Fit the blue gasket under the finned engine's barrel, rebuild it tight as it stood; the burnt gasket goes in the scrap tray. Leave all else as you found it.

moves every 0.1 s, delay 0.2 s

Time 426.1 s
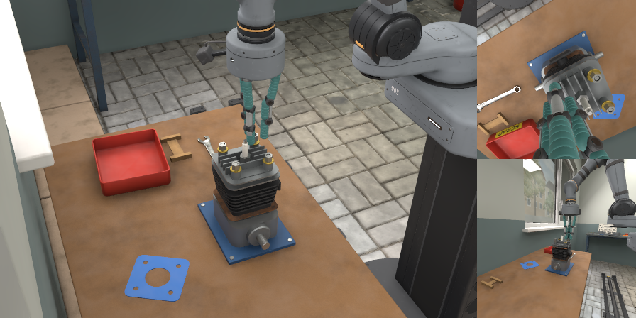C538 R504665482499600500560500420021e548557501

hold
hold
hold
hold
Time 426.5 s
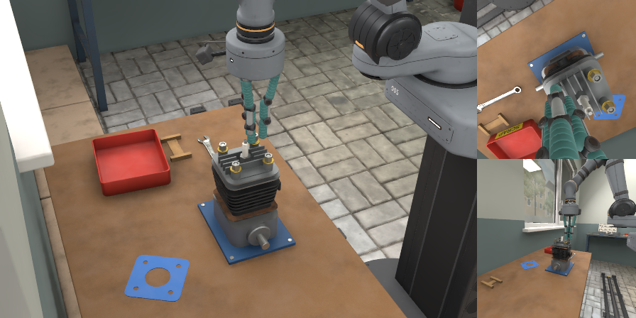C538 R504666482500600500560500420013e547557501

hold
R500500500500488500500
R500500500500466500500
R500500500500452500500
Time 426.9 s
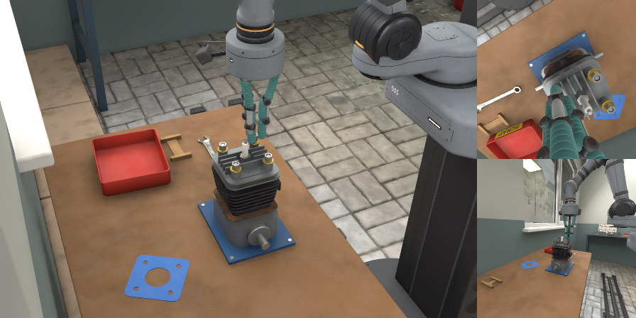C538 R504666482500600500566500425012e547557501

R500500500500448500500e498501510
R500500500500448500500
R500500500499448500500
R500500500499448500500
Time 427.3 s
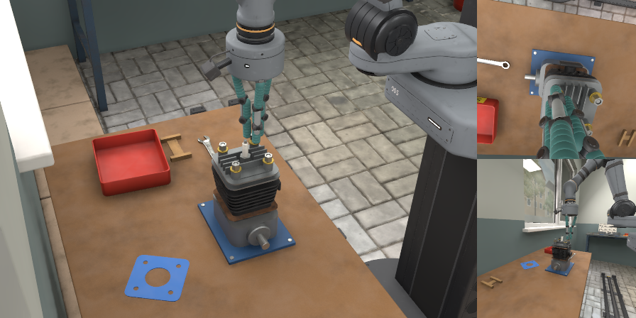C538 R504666482500600500600500491012e546557505

R500500500500447500500
R500500500500447500500
R500500500499448499500
R500500500499448499500
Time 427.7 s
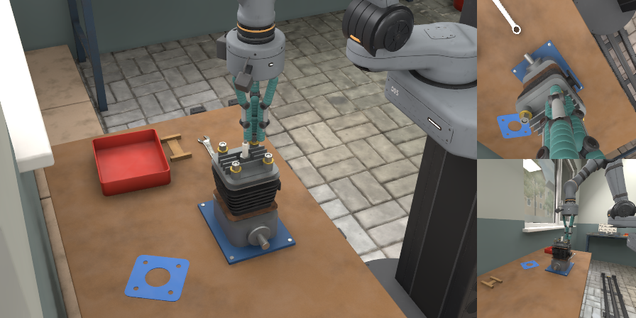C538 R504665482500600500576500566012e545557507

R500500500500448500500
R500500500500447500500
R500500501500447500500
R500500501500448500500
